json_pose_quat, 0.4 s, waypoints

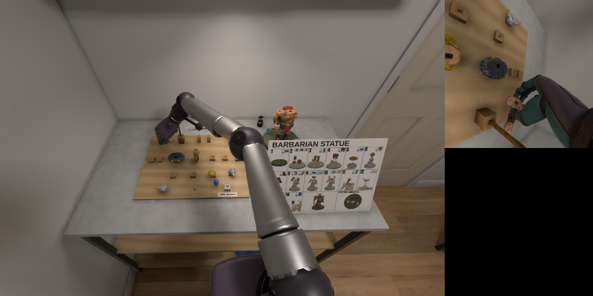R 693 388 87, 49 24 -84, -73 65 -23, 20, tips 15 28 124, 23 64 126, 6 62 125, -10 40 59, -21 40 53. Base. Camera 22 153 759, 66 -2 -75, -3 -100 0
{"arm": {"position": [0.693, 0.388, 0.087], "rotation": [0.284, -0.421, 0.861, 0.003], "gripper": 0.020, "thumb": [0.015, 0.028, 0.124], "index": [0.023, 0.064, 0.126], "middle": [0.006, 0.062, 0.125], "ring": [-0.010, 0.040, 0.059], "little": [-0.021, 0.040, 0.053]}, "base": [0.000, 0.000, 0.000]}

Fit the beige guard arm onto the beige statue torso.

{"arm": {"position": [0.693, 0.388, 0.100], "gripper": 0.005, "thumb": [0.018, 0.050, 0.117], "index": [0.022, 0.051, 0.122], "middle": [0.006, 0.051, 0.120], "ring": [-0.011, 0.042, 0.057], "little": [-0.022, 0.042, 0.051]}}
